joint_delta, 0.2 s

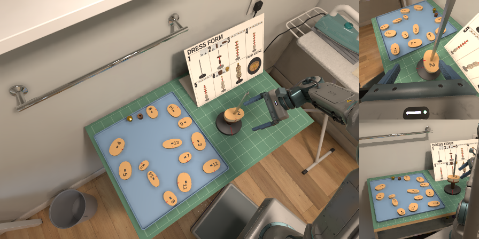R joints 54 30 -4 104 -133 -73 -137, 432 -294 175, 44 57 -69, 80 -60 1, 101. Torso joints 508. Camera 432 135 893, 26 -29 -92, -74 -68 1

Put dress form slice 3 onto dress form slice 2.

R481405487609467542495500
